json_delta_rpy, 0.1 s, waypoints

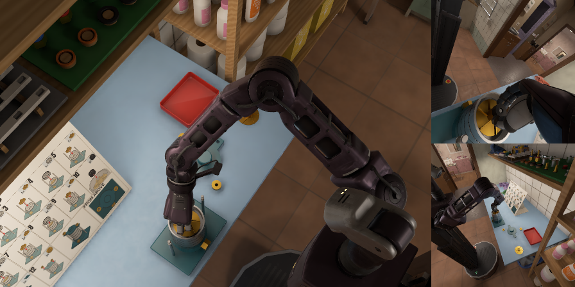R 392 65 163, 0 1 -100, -49 87 1, 19, tips 13 22 104, 20 54 105, 5 54 105, -8 34 49, -18 34 44. Base. Camera 160 277 1305, 24 -33 -91, -81 -59 1

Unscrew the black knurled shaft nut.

{"arm": {"position": {"x": 0.1, "y": -0.6, "z": 0.6}, "rotation": {"roll": -0.5, "pitch": 0.2, "yaw": 27.3}, "grip": 0.05, "thumb": {"thumb_x": -0.4, "thumb_y": 12.3, "thumb_z": -3.2}, "index": {"index_x": -1.0, "index_y": -5.0, "index_z": -1.9}, "middle": {"middle_x": 0.1, "middle_y": -6.1, "middle_z": -2.4}, "ring": {"ring_x": 0.0, "ring_y": 0.7, "ring_z": -1.3}, "little": {"little_x": 0.1, "little_y": 0.8, "little_z": -0.5}}, "base": {"forward": -0.1, "left": -0.1, "turn_left": 0.0}}
